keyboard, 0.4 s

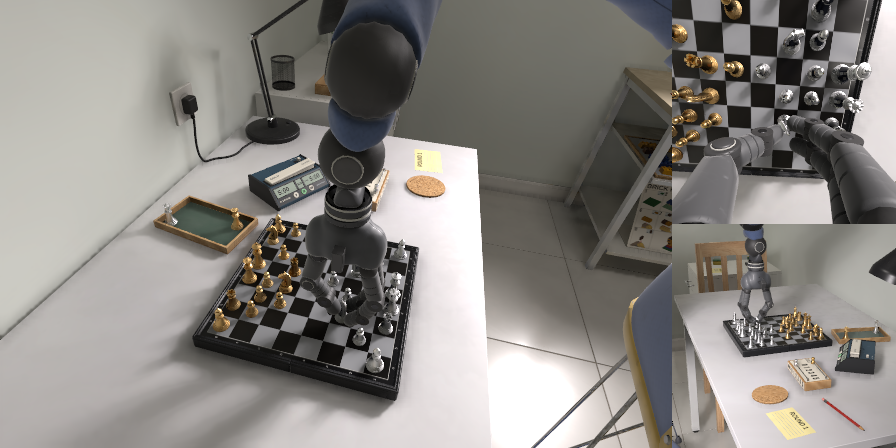R 27 474 397, 0 100 0, 97 0 -25, 5, tips 0 -12 177, 15 13 178, -15 18 178. Camera 532, 2 62 79, 100 -4 0

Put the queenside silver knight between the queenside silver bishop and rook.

> d12 r32 s9 q4 x3 index 0 -1 1
